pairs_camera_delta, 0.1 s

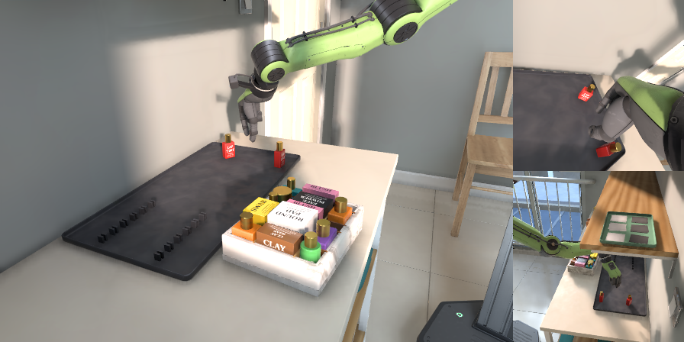R -18 -95 957, 2 90 44, -33 -41 85, 16, tips 15 25 124, 15 69 125, 6 43 74, -10 40 66. Base. Camera 1189, -1 -91 -41

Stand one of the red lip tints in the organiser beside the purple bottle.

position x=-1 y=+0 z=+0 rotation rx=+0.1 ry=+0.0 rz=-0.1 grip=-1 thumb thumb_x=+0 thumb_y=+0 thumb_z=+0 index index_x=+0 index_y=+0 index_z=+0 middle middle_x=+0 middle_y=+0 middle_z=-1 ring ring_x=+0 ring_y=+1 ring_z=-1 | base forward=+58 left=-2 turn_left=-5.2
